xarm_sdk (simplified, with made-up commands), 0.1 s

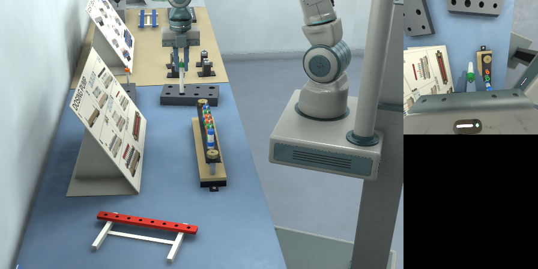R 478 101 214, 1 0 -100, -91 -41 -1, 17. Base. Camera -135 1564 844, 31 -82 -48, -94 -35 -1
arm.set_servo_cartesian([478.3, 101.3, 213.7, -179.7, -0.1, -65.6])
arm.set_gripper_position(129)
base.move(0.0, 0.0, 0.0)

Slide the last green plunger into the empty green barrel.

arm.set_servo_cartesian([431.7, 126.4, 215.5, -179.9, 0.1, -65.6])
arm.set_gripper_position(0)
